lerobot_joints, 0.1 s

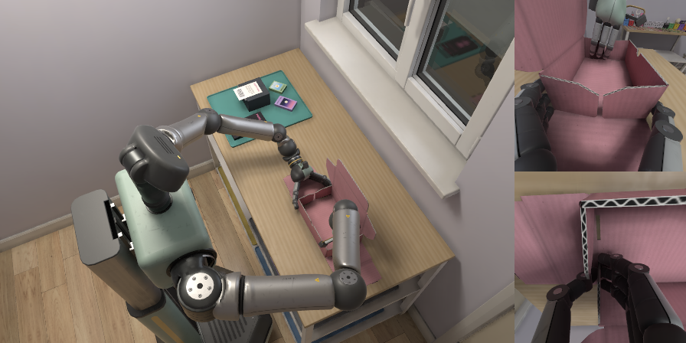R joints 86 26 -107 90 -65 -16 61, 592 -124 787, 23 0 -97, -4 100 -1, 0, tips 0 -10 144, 23 6 147, 0 6 146, -23 4 146. L joints 47 41 -70 67 -41 45 113, 573 97 791, 6 -96 -29, -100 -5 -2, 126, tips 0 83 140, 23 -81 141, 0 -80 142, -23 -79 142. Torso joints 702. Base. Camera 140 -598 2202, 16 53 -83, 92 -39 -7
{"right_j1.pos": 86.2, "right_j2.pos": 25.9, "right_j3.pos": -107.4, "right_j4.pos": 89.7, "right_j5.pos": -64.8, "right_j6.pos": -15.5, "right_j7.pos": 60.7, "right_grip.pos": 0, "right_thumb_x.pos": 0.0, "right_thumb_y.pos": -9.8, "right_thumb_z.pos": 144.3, "right_index_x.pos": 23.0, "right_index_y.pos": 5.5, "right_index_z.pos": 146.6, "right_middle_x.pos": 0.0, "right_middle_y.pos": 6.4, "right_middle_z.pos": 145.8, "right_ring_x.pos": -23.0, "right_ring_y.pos": 4.4, "right_ring_z.pos": 146.0, "left_j1.pos": 47.5, "left_j2.pos": 40.9, "left_j3.pos": -69.8, "left_j4.pos": 67.1, "left_j5.pos": -41.4, "left_j6.pos": 45.0, "left_j7.pos": 113.3, "left_grip.pos": 100, "left_thumb_x.pos": 0.0, "left_thumb_y.pos": 82.7, "left_thumb_z.pos": 139.7, "left_index_x.pos": 23.0, "left_index_y.pos": -80.9, "left_index_z.pos": 141.3, "left_middle_x.pos": 0.0, "left_middle_y.pos": -79.7, "left_middle_z.pos": 142.0, "left_ring_x.pos": -23.0, "left_ring_y.pos": -79.3, "left_ring_z.pos": 141.8, "t1.pos": 702.3, "forward.pos": 0.0, "left.pos": 0.0, "turn_left.pos": 0.0}

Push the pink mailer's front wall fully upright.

{"right_j1.pos": 86.0, "right_j2.pos": 25.2, "right_j3.pos": -107.3, "right_j4.pos": 89.2, "right_j5.pos": -64.9, "right_j6.pos": -15.5, "right_j7.pos": 60.9, "right_grip.pos": 0, "right_thumb_x.pos": 0.0, "right_thumb_y.pos": 0.6, "right_thumb_z.pos": 139.9, "right_index_x.pos": 23.0, "right_index_y.pos": -1.0, "right_index_z.pos": 143.7, "right_middle_x.pos": 0.0, "right_middle_y.pos": 1.6, "right_middle_z.pos": 143.9, "right_ring_x.pos": -23.0, "right_ring_y.pos": -0.5, "right_ring_z.pos": 144.0, "left_j1.pos": 48.0, "left_j2.pos": 41.0, "left_j3.pos": -70.5, "left_j4.pos": 66.7, "left_j5.pos": -41.8, "left_j6.pos": 45.9, "left_j7.pos": 112.1, "left_grip.pos": 100, "left_thumb_x.pos": 0.0, "left_thumb_y.pos": 72.9, "left_thumb_z.pos": 143.8, "left_index_x.pos": 23.0, "left_index_y.pos": -74.2, "left_index_z.pos": 144.0, "left_middle_x.pos": 0.0, "left_middle_y.pos": -61.7, "left_middle_z.pos": 148.5, "left_ring_x.pos": -23.0, "left_ring_y.pos": -75.0, "left_ring_z.pos": 143.6, "t1.pos": 702.1, "forward.pos": 0.0, "left.pos": -0.1, "turn_left.pos": 0.0}
